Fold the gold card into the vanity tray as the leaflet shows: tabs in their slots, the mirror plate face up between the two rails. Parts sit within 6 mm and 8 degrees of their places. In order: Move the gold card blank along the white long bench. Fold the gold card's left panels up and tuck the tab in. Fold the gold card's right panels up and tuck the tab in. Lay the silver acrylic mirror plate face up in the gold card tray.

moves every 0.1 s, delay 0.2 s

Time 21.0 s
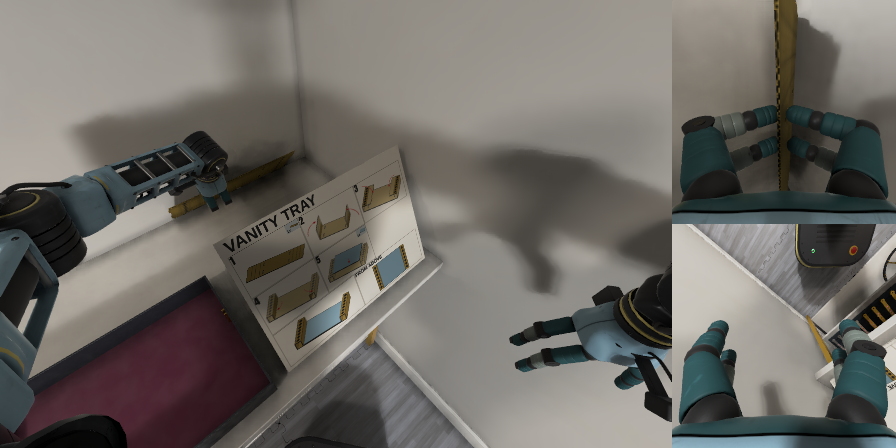C549 R585611283500600500401500516111t519434631i519566631m481566631r481434631e628550220 L413631394465585540444447564001t519508609i519491609m481491609r481509609e408566301 E510549

L500471492t500498497i500503497m500504496r500497497
L501458483t500493494i500510491m500511491r500490491
L501450475t500489490i500515486m500517484r500485485
L496449465500501500500t500489491i500516486m500517485r500485485
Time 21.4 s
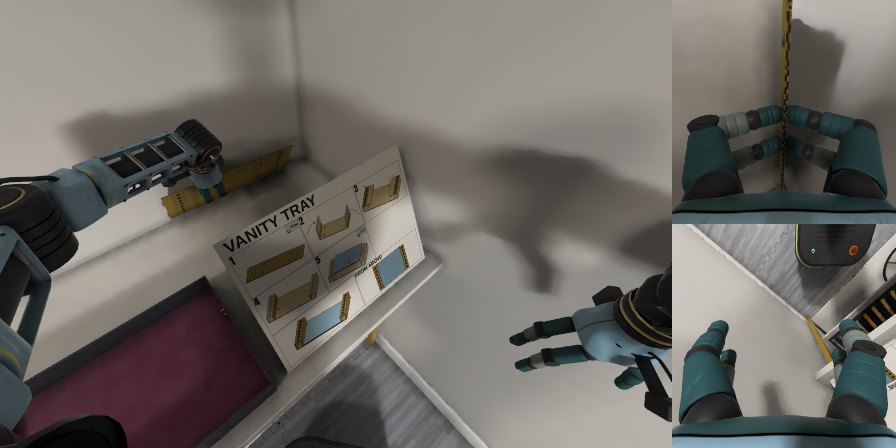C549 R585611283500600500401500516111t519434631i519566631m481566631r481434631e628550219 L412623393465585540444447564000t519507608i519493608m481492609r481507609e404562300 E510549

L491454456500502500500i500515487
L485464448499504500500m500515486
L481472443499505500500
L480479440499506500500
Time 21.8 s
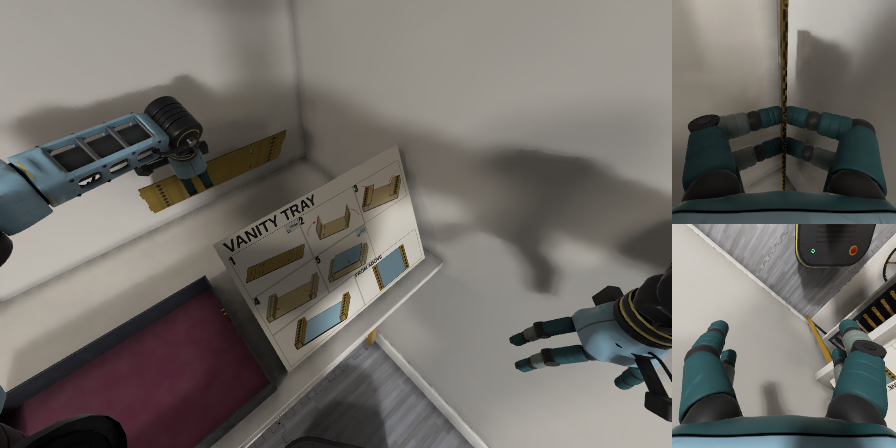C549 R585611283500600500401500516111t519434631i519566631m481566631r481434631e628550220 L410606377467585542446447565000t519506607i519493607m481494608r481506608e392556290 E510549

L481484438499507500500
L485488435499508500500
L488492434499509500500
L492495433499511500500
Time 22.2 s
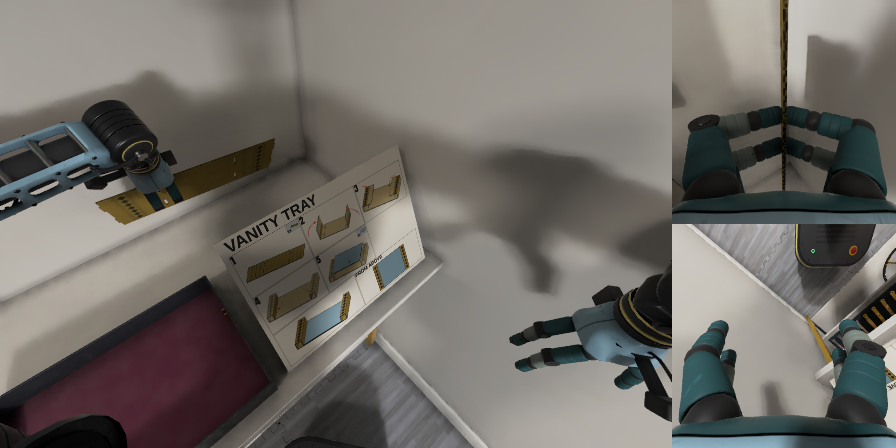C549 R585611283500600500401500516111t519434631i519566631m481566631r481434631e628550220 L404600357470584545452446569000t519506607i519493607m481494608r481506608e380553271 E510549

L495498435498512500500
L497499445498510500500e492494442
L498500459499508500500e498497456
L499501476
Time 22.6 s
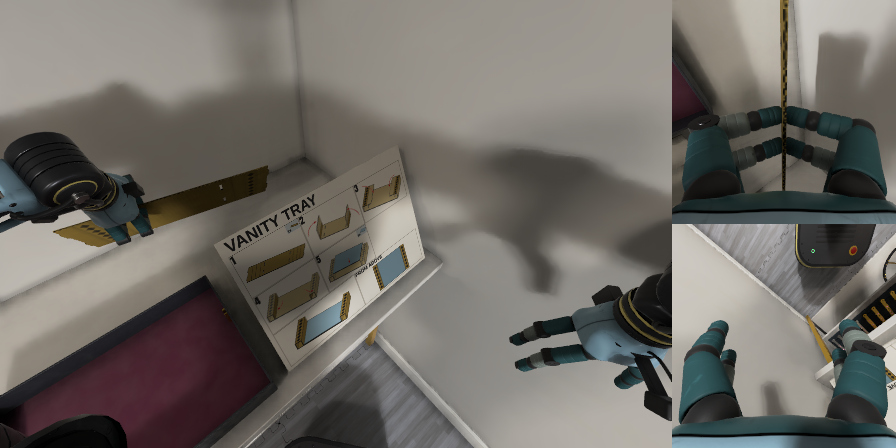C549 R585611283500600500401500516111t519434631i519566631m481566631r481434631e628551220 L403599337476584548462446575000t519506607i519493607m481494608r481506608e375550248 E510549

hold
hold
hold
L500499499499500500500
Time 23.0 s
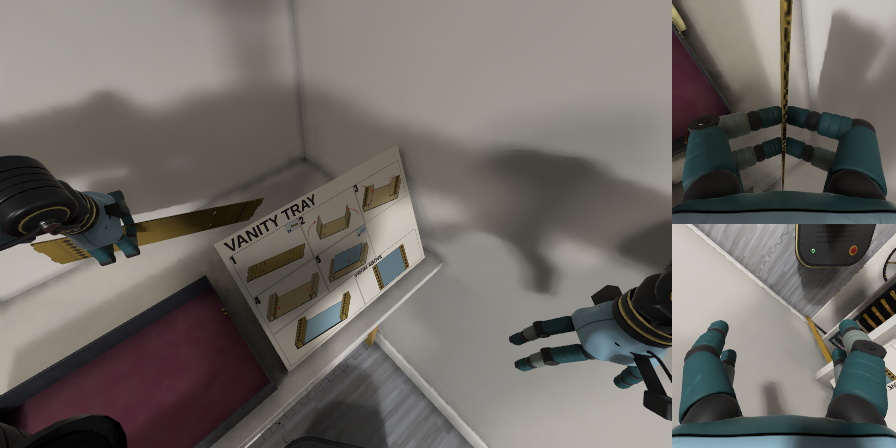C549 R585611283500600500401500516111t519434631i519566631m481566631r481434631e628551220 L402600333477584548464446576000t519505607i519494607m481496606r481504606e374550241 E510549

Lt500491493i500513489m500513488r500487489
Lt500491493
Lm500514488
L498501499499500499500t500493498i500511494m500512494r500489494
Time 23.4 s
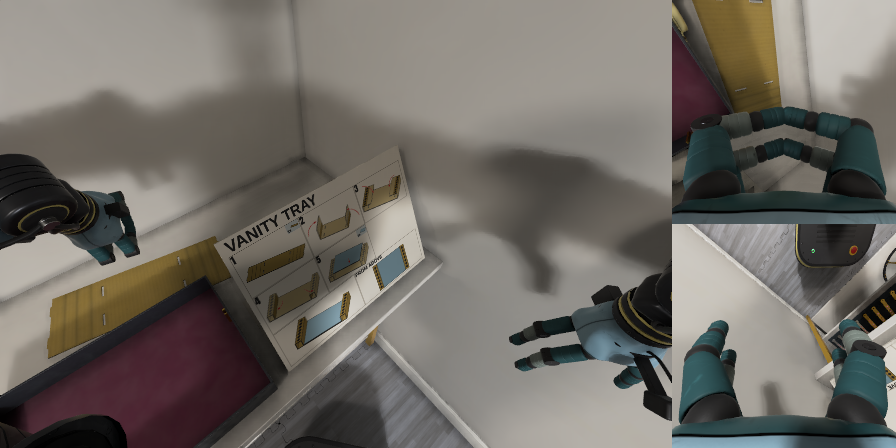C549 R585611283500600500401500516111t519434631i519566631m481566631r481434631e628551220 L402600333477585548464447577000t519505607i519495606m481495607r481505607e374550242 E510549

L495505499497499498500t500510514i500494513m500494513r500506513
L492510500494499496500t500533523i500464524m500464524r500536524
L489514500492498495500t500544519i500456520m500456520r500543520
L487516501490498495500
